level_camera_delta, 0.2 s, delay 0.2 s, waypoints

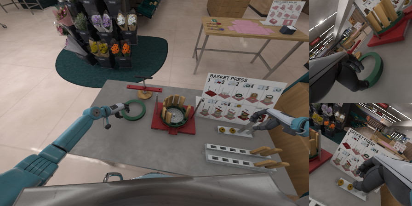R 467 476 240, -22 97 9, 22 -4 97, 23, tips 15 28 124, 24 66 126, 7 66 125. L -200 643 397, 15 97 18, -62 23 -75, 36, tips 15 -22 124, 24 -72 125, 7 -72 125. Base. Head -3 53. Camera 696, 0 80 60, 100 0 0

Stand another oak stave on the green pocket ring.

R560540430500495502499t499501500i500500500m500499500 L500500501500500500499t500500500m500500500 B500500500 E502500
